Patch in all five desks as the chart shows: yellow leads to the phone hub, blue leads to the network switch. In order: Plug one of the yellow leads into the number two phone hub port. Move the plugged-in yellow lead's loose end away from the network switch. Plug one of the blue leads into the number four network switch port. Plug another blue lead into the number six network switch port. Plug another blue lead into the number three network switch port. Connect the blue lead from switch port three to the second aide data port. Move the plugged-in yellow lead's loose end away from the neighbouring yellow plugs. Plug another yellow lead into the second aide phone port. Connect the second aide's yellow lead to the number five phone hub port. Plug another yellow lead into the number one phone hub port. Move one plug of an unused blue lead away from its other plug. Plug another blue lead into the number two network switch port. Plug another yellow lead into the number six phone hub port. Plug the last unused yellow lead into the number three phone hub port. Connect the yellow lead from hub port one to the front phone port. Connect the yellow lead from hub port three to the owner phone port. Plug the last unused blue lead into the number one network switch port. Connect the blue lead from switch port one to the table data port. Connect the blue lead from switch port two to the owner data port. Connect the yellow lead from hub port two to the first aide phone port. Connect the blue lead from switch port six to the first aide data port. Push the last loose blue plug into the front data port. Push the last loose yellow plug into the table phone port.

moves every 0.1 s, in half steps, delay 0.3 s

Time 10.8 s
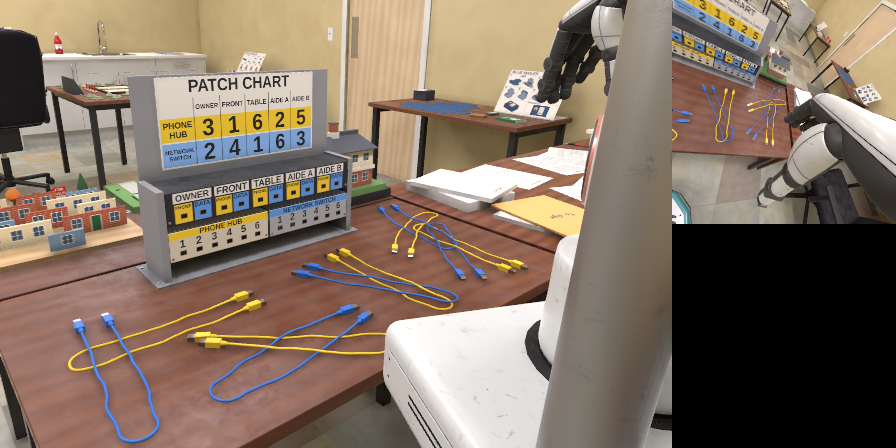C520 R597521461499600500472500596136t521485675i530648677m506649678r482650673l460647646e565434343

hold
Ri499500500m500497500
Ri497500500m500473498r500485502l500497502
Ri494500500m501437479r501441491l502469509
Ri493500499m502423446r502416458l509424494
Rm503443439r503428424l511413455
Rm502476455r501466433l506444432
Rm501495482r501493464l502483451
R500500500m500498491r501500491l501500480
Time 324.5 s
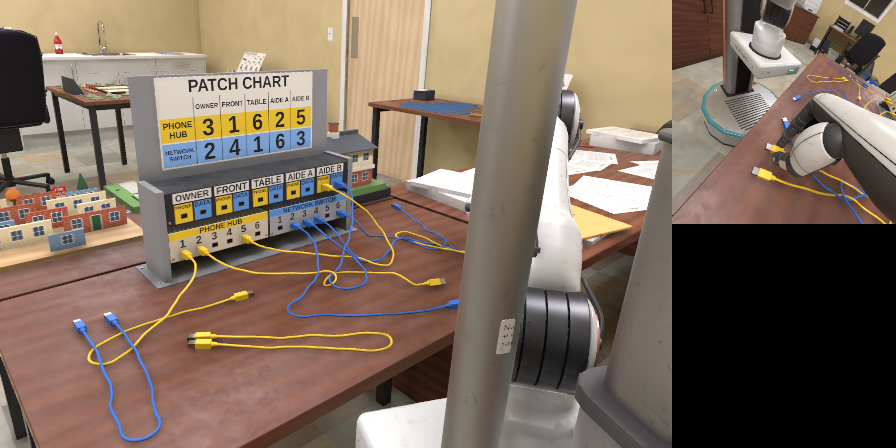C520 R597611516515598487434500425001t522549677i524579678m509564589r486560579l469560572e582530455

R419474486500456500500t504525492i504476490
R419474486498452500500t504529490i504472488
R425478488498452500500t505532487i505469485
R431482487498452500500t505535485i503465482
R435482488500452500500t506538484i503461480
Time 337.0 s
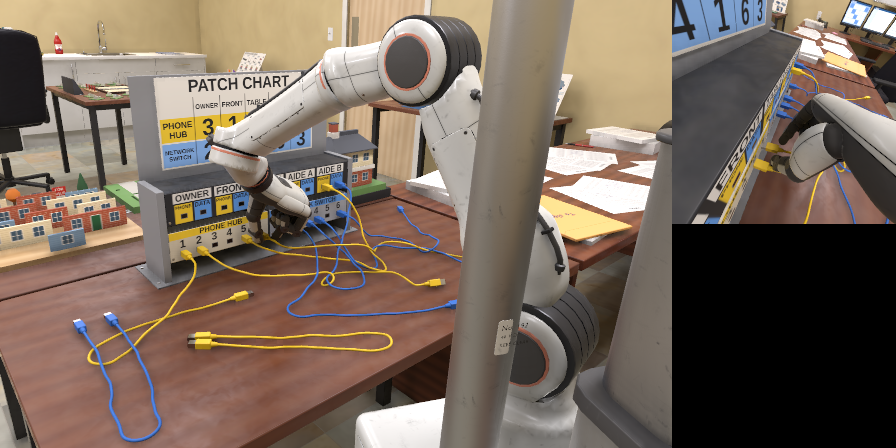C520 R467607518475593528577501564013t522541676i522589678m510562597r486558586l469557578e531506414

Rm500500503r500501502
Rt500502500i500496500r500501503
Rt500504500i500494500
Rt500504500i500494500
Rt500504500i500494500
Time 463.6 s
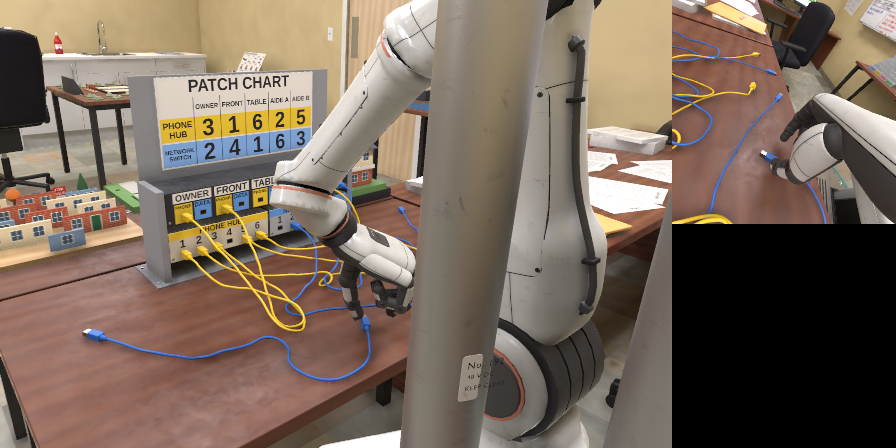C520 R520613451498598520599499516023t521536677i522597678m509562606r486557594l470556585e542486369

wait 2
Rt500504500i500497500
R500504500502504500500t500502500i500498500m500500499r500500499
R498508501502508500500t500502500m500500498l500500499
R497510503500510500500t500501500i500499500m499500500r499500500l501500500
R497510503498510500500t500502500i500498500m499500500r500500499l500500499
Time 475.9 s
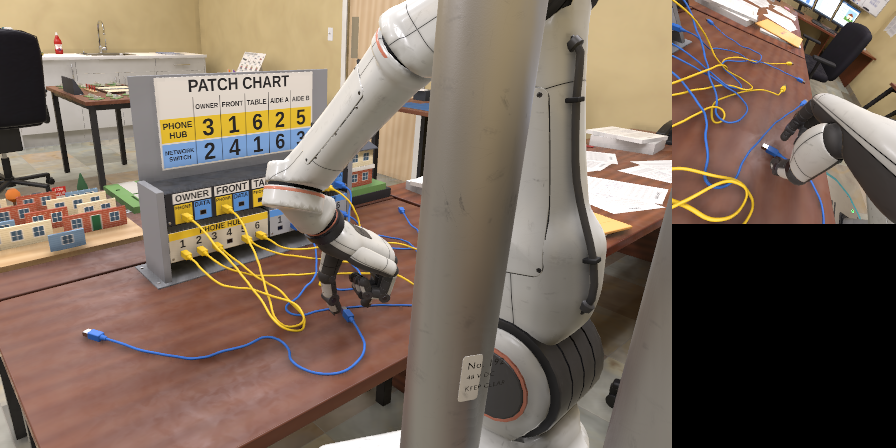C520 R511613458492598518591500541021t521538676i521599678m509562605r486557594l470555585e541486370

R504506501500502500500t500499500i500501500
R502508500m500500499r499500499l501500499
R502510500t500500501i500498500m500500501r499500500l501500500
R502510499t500499500i500501500m500500499r500500499l500500499
R500508498i500501500m500500499r500500499
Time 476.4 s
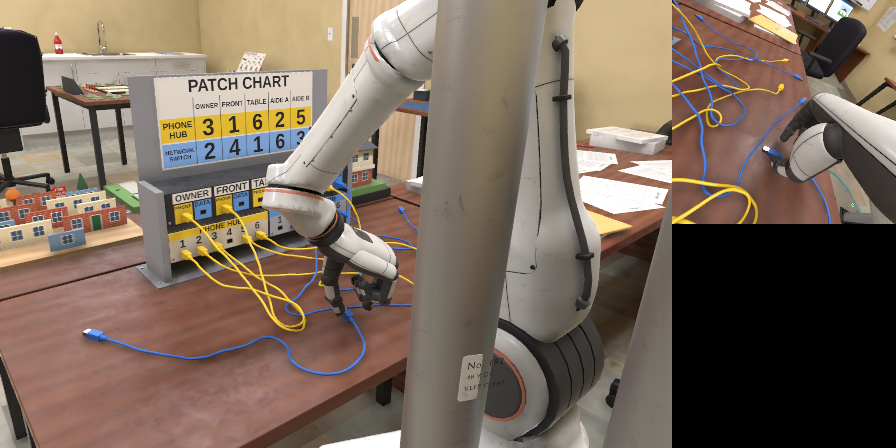C520 R512616459493598518593500537019t522540676i522598678m509562605r486557594l470555585e539487373

R500508500t500501500i499500500m500501500r500500501l500501500
R500508500t500501500i500501500r500500501l501500500
R502508500m500500499r500500499
R502508499l500500499
R502498499i499499500
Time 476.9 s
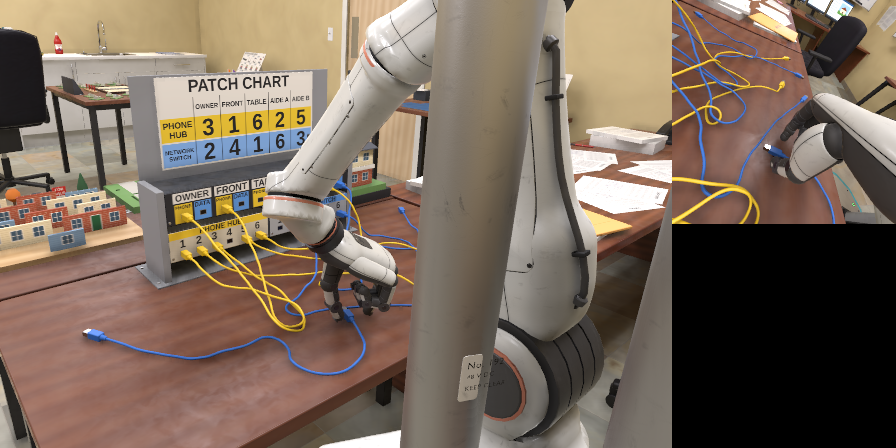C520 R512618459493598518593500537020t521539676i521598678m509562605r486557593l470556584e537487374

Rm500500499l500500499
hold
R500500500i500499500l501500499
hold
Ri500498500
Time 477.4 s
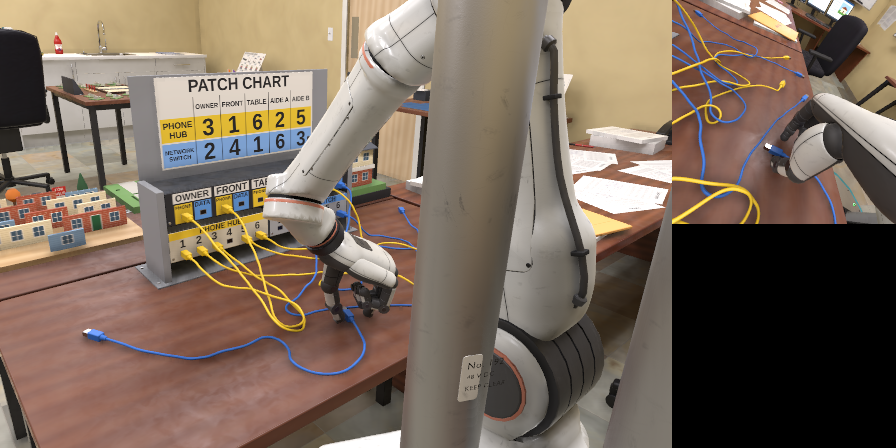C520 R512619459493598518593500537019t522540676i521598678m509562603r486557592l469556583e537487374

Rt500502500i500497499
R502502499t500506499i501492498m500500498r500501498l500501498
R502506499t501511497i502487497m500500495r500500496l501501496
Rt501512497i502488497r500500496
Ri501492498m500500496r500500496l501501497
Rt500506499i500496499m500500496r500501496l500501497
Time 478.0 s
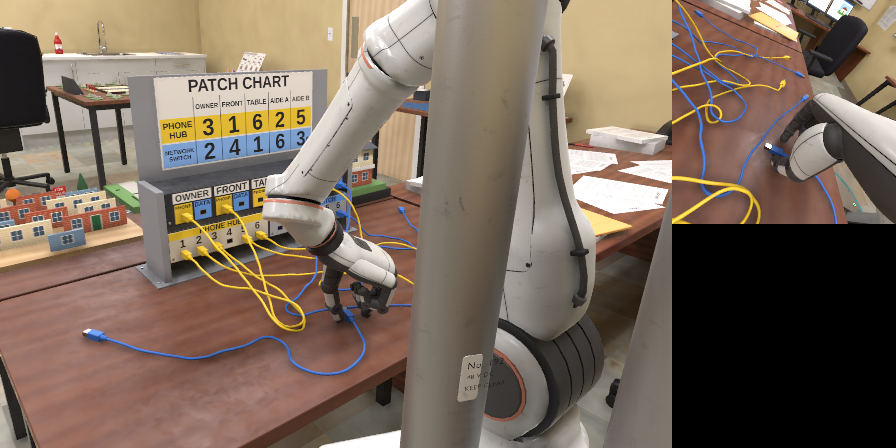C520 R512619459493598518593500537011t522544676i522591677m509562601r486557590l470556581e537487375

Rm500500496r500501496l500501497
Rt500504499i500497500m500500496r500501496l500501497
Rt500505499i500496500m500500496r500501496l500501497
Rt500505499m500501496l500501497
Rt500506499i500495499r499501497
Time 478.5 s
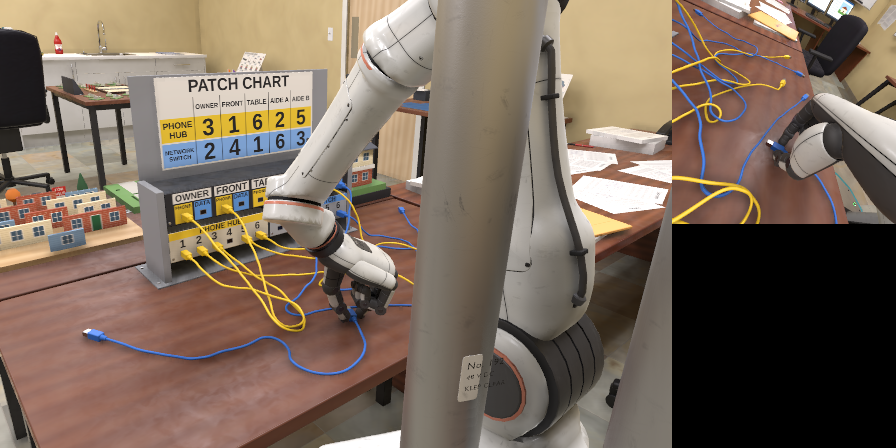C520 R512620459493598518593500537000t523552674i523584675m510562594r486558584l470558576e537487375

Rt500507499i501495499m499502498r499502498
Ri501494499
Rt500507498r500502499
Rt500508498i501493498
R502504500500504502500t500509498i501492498
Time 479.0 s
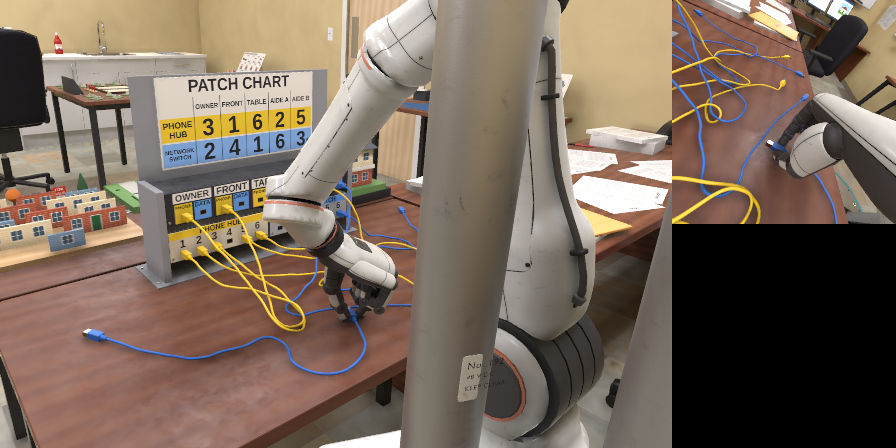C520 R512619459493598518593500537000t523553675i523583676m509564589r486560580l469559573e537487375

R502506500500506502500
R502508500500504500500
R502512500
Ri501491497
hold
hold
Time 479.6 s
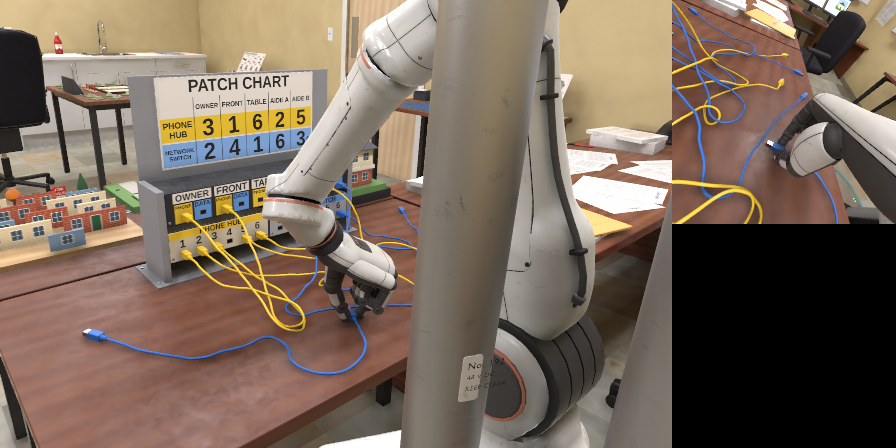C520 R512619459493598518594501534000t522553675i523583677m509564589r486561579l469559573e537487375

R502502499t501511497i501490497
R502490499t502514496i502487496
R502478500t501515495i502486495
R502470500t501510497i502490497m500500499
R502478500t500504499i500495499l500501499
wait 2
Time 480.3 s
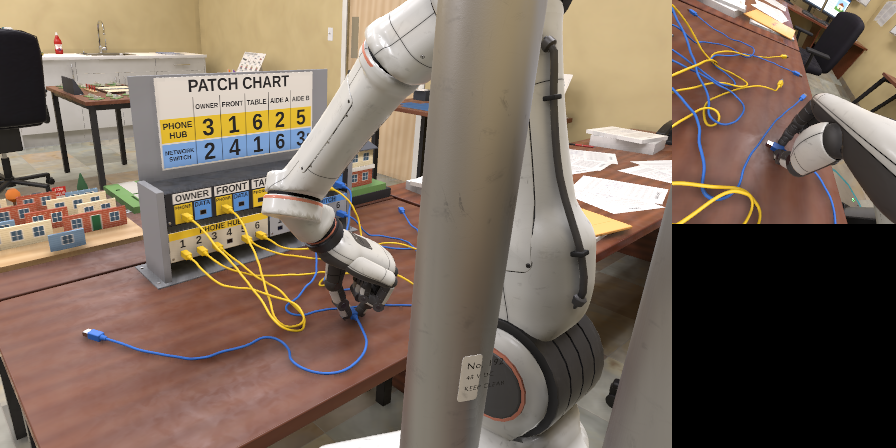C520 R512616459493598518594500534000t521554675i523583677m509564589r486561579l469559573e539487373

Rt501506498i501494498
Rm500500501
hold
Rt501507498i501493498
R505492503t501508498i501492498
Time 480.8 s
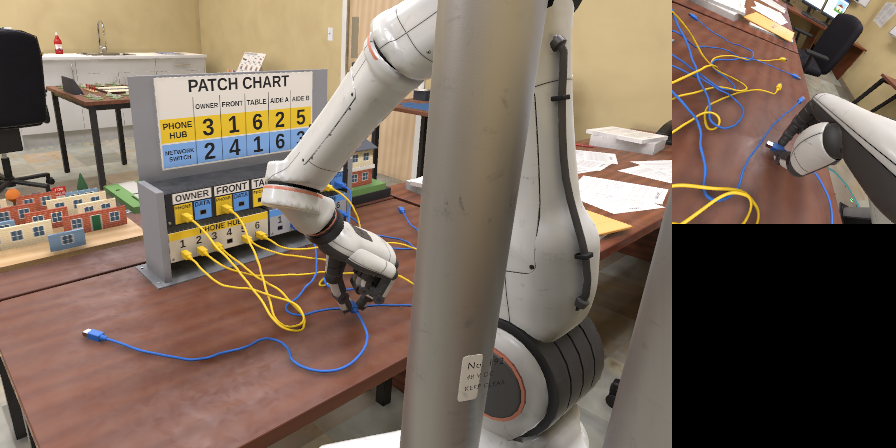C520 R512615460493598518594500534000t521553676i523583677m509564588r486561579l469560572e539486373

R512486511500502500500
R520480519498506508500
R527476525496510516500t501508498
R536480528493516527500
R542486529491522535500t501510497i501490497
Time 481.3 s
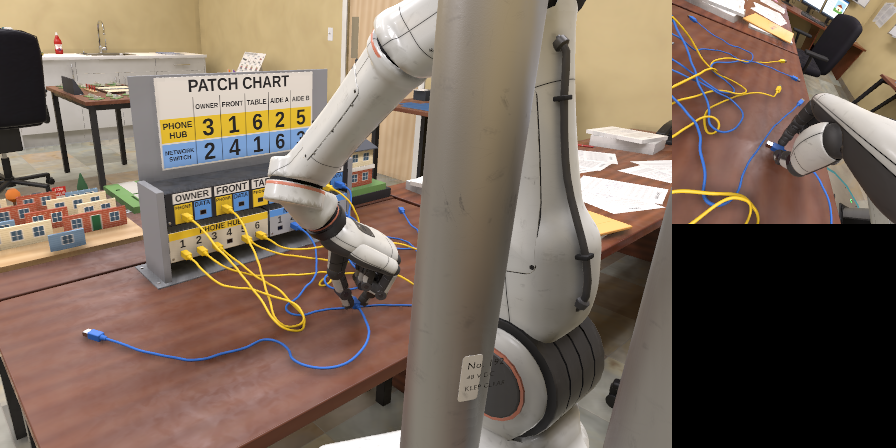C520 R514612462491598518595503532000t521553676i523583677m509564589r486561579l469560572e541486372

R540492529492524539500t501512496i502488496
R539494526492524539500t501515495i502485495
R537498524494524540500t502517494i503483494
R536498521499524539500t502519493i503481493
R534500519501524539500t503521492i504479492
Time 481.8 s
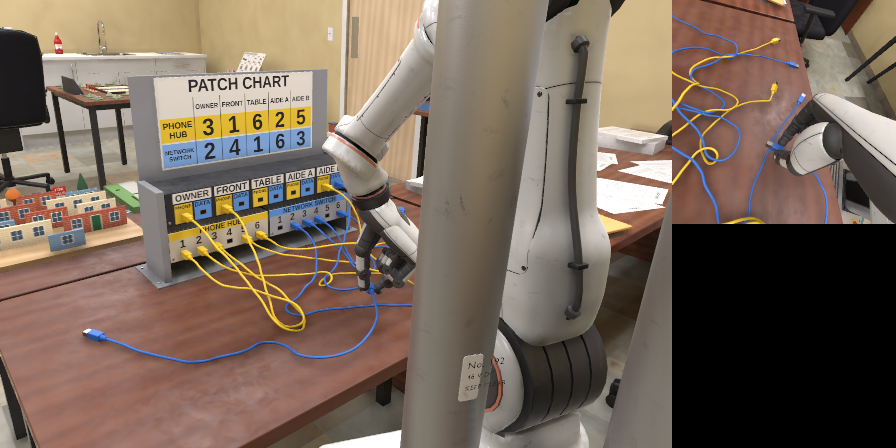C520 R523609469463592515593536512000t521554676i523583677m509564589r486561579l469560572e547485369

R534502519500524541500
R535506517502524540500i504478492
R533506514505524538500
R533506514507524539500
R533508516509526539500
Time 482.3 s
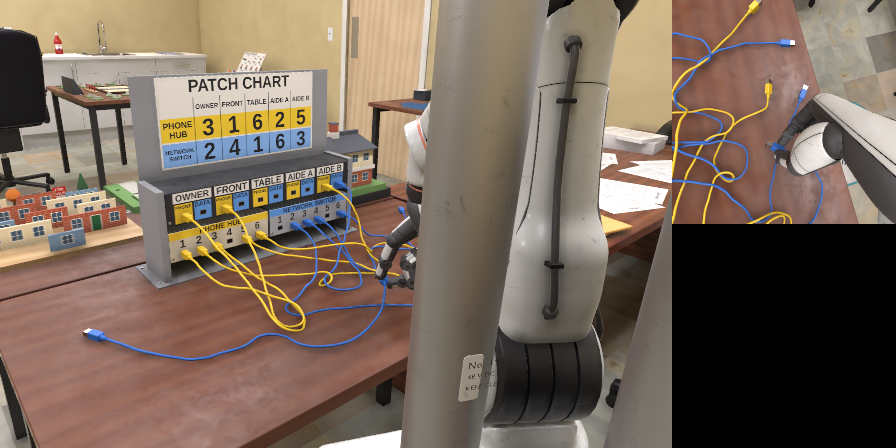C520 R530609476435571526572569493000t521555675i524583677m509564589r486561579l469560572e550485370

R533510516509526539500
R532510514511524540500
R529508515512520534500
R527508515510518527500
R523506514507514522500
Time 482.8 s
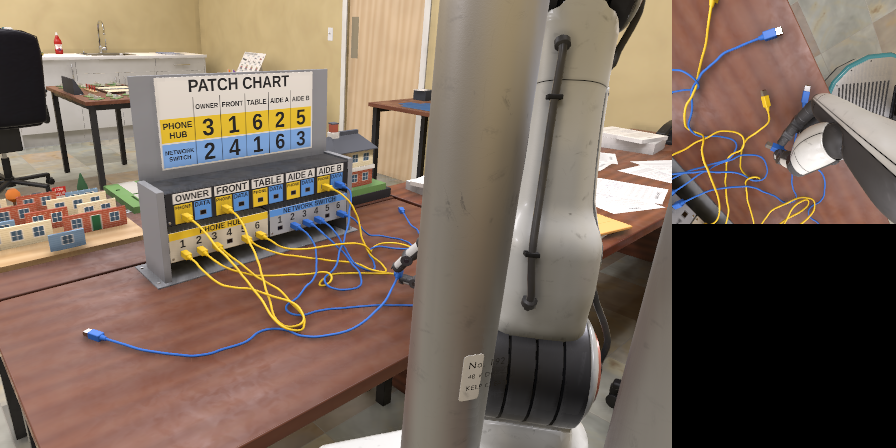C520 R538609482422540547539591487000t521554675i524582677m509564589r486561579l469560572e554486376

R518506511506512516500
R498504501500506500500t503515495i502484494
R476504490494502484500t502511497i501488496m500500499
R465502485489500477500t503514496i502486495
R463504485488500474500t502513496i501487496
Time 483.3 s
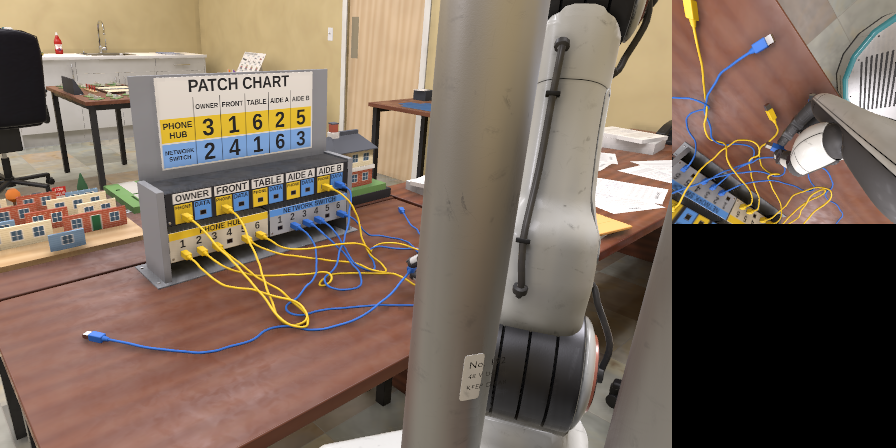C520 R542610486423526558524596488000t521554675i523582677m509564589r486561579l469560572e558488382

R464504487488500474500t503515495i502486495
R464504487489500477500t503517494i502484494m500500501
R464502489489500479500t502515495i502486495
R464502489489500479500t503514495i502487495
R477502492493500486500t503515495i502486495
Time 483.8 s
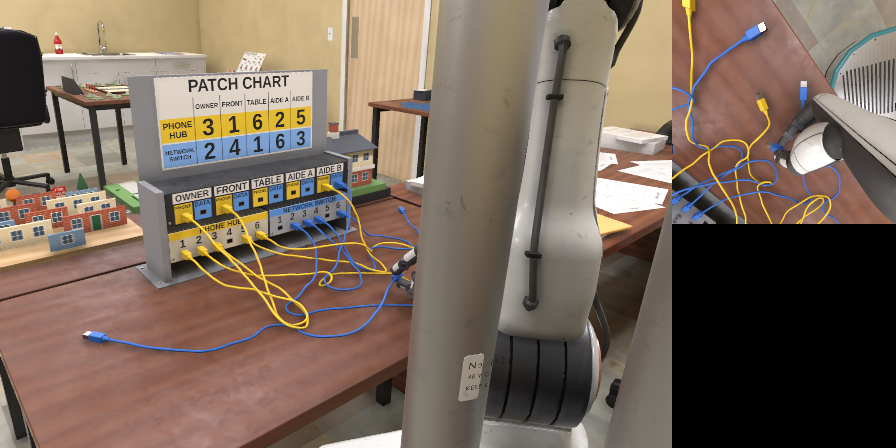C520 R534613482431547555543588479000t521554676i523582677m509564588r486561579l469560572e552486373

Rt502509497i501492497
Rt502508498
hold
hold
R500502500i501492498
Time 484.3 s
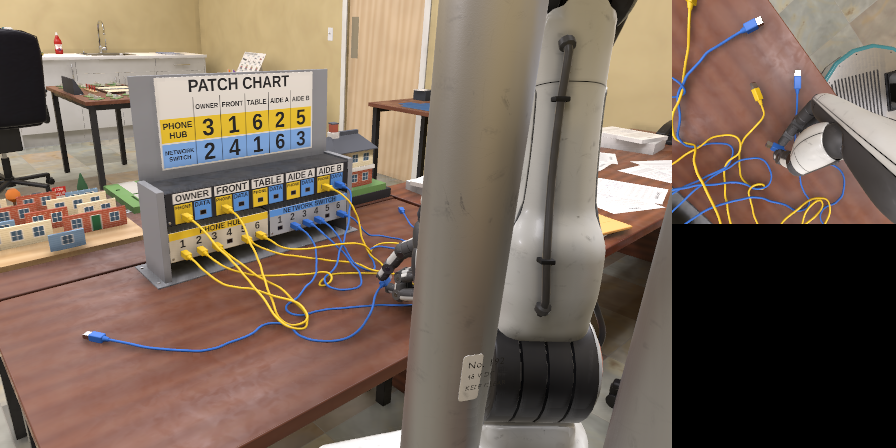C520 R529614480437557552553581475000t521554676i523583677m509564589r486561579l469560572e550486372

R500506500
R500508498
R500508498
R500508498t501509497i501490497
R500508500
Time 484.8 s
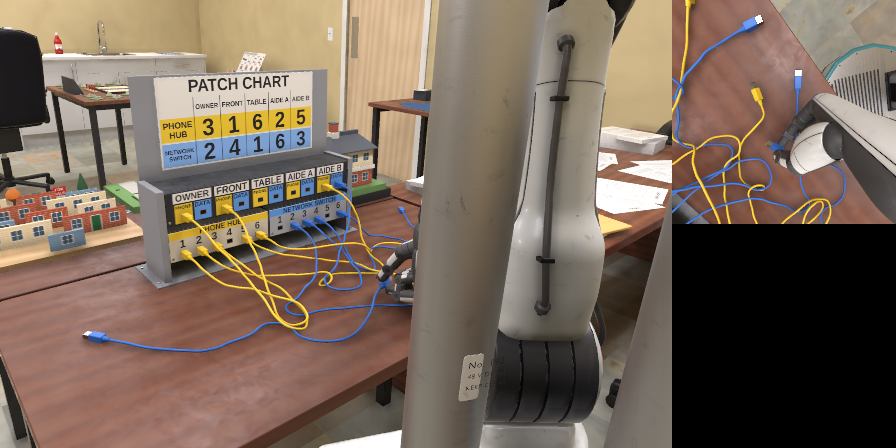C520 R529615480437557552552581475000t522554676i522583677m509564589r486561579l469560572e550486373

R500508500
R500508500
R502508499
R500498500
R500498500t502514496i502491497
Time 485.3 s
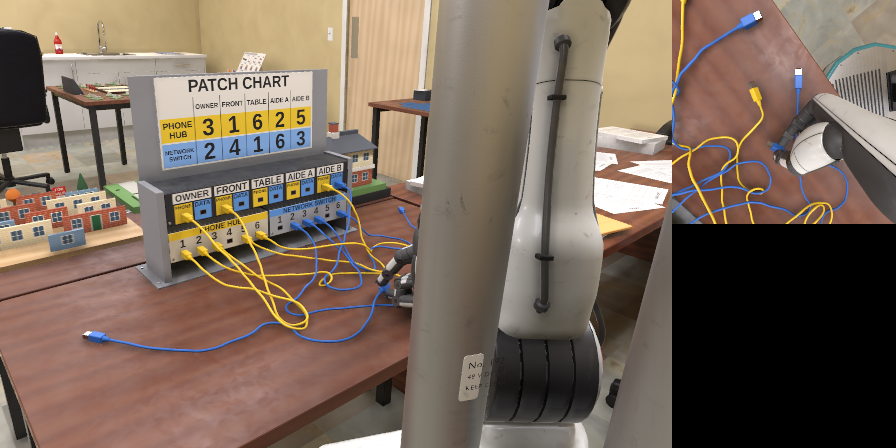C520 R529618480437557552552581475000t521553676i523582677m509564589r486561579l469560572e550486375

hold
Ri502490497
Rt502513496
hold
Rt502512496
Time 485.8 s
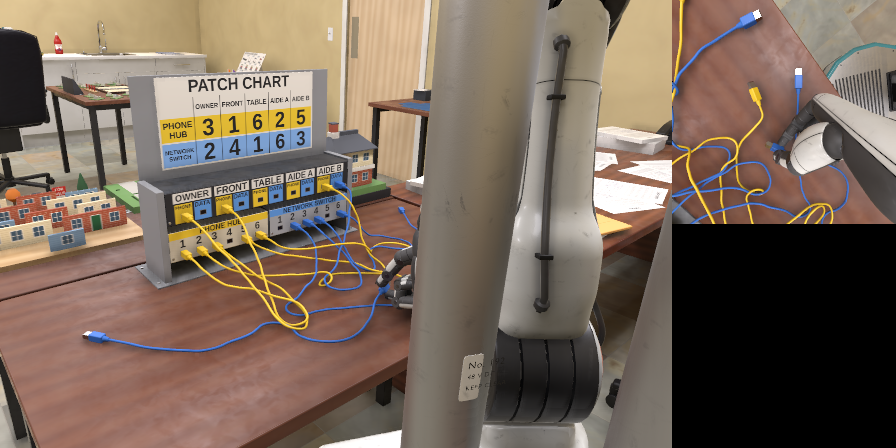C520 R529618480437557552552581475000t521553676i523582677m509564589r486561579l469560572e550486375

R500496498t501506498i501495498
R500490498t500499500i500501500
hold
R502496500t500498500i500501500
R509496496t500498500i499502500
R521494489t500497500i499503500
R522494487t501489500i499510500m500501504r500499502l500499502
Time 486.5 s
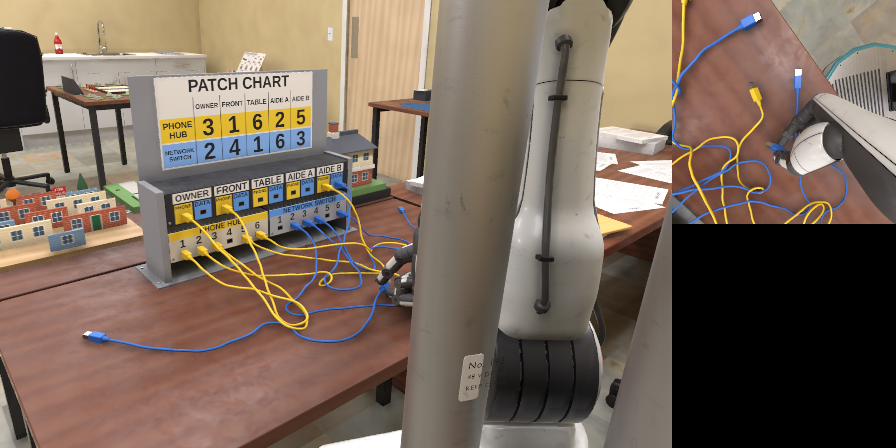C520 R529617480437557552552581475001t521551676i523584678m509564589r486561579l469560572e550486374

R512496495t500486500i499512500m500498509r500497509l501497507
Ri499509500m500499506r500498507l501496509
Rt500494500m500498509l501498505
R500502498i499505501m500499507r500497505l500500502
Ri499506501m500499507r500497505l501500502
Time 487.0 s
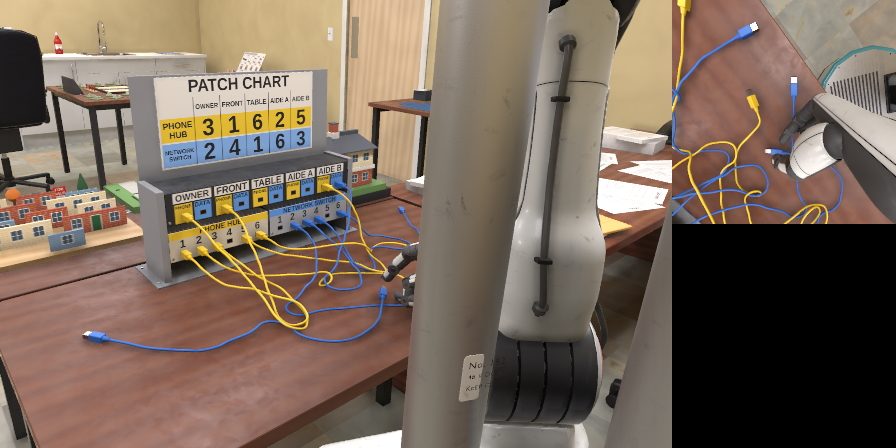C520 R533615479436557552552582475017t521540676i522593677m509563595r486558584l469558576e551486371

Ri499507501
R500492498m499501503r500501502l501500502
R498476500500500498500i498508501r500501502l500500503
R494474500496500491500
R489480501490498481500i500499500r500501502
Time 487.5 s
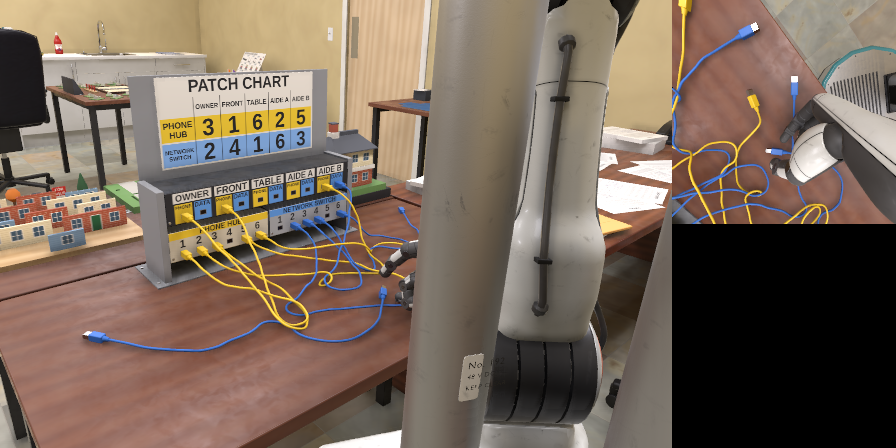C520 R533615479437557552552581475020t521536676i522594677m509561604r486555591l470556581e551486371

R489488503485498469500i500497500l501499501
R486490505481500462500i500496500
R486492507480500458500
R486494507480500456500
R486496507480500458500
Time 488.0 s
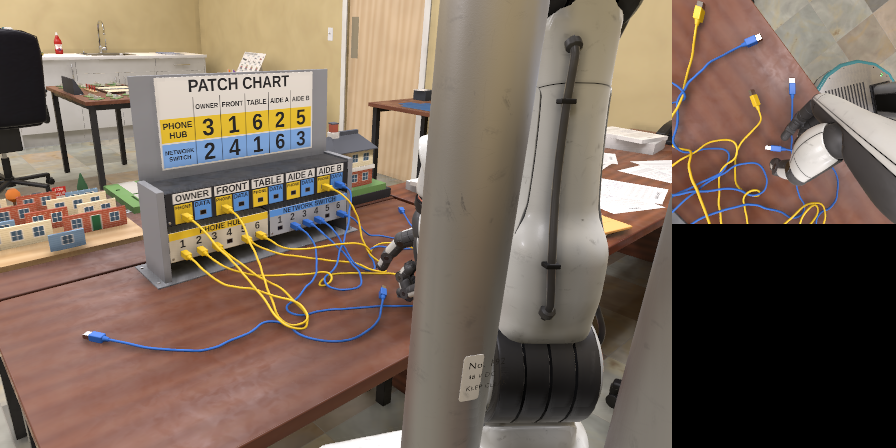C520 R532611478448572546566568468023t521536676i521599678m509562605r486557594l470556585e549486371

R486496507480500458500
R486498507480500456500
R484500506482500456500i501499499r499500500
R482500506484500463500
R482502506487500470500
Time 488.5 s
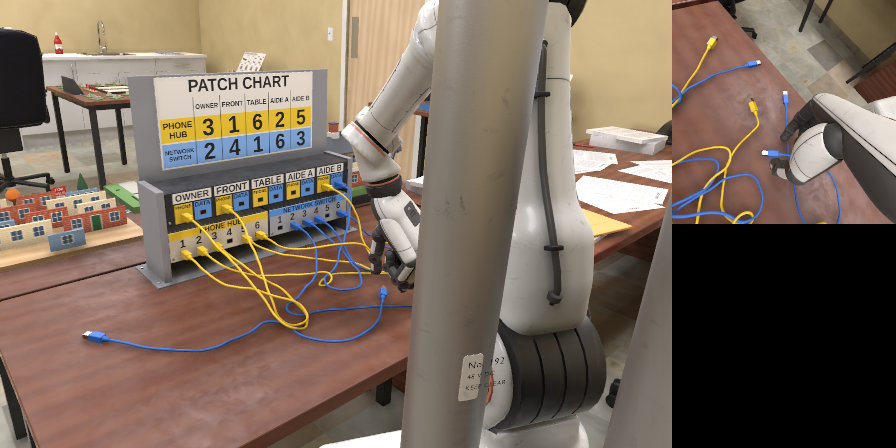C520 R531610479482594530586530459023t521536676i521598678m509562605r486557594l470555585e540490388

R484508504490500481500
R487516503496500491500
R491514502
R496506499i499500500
hold
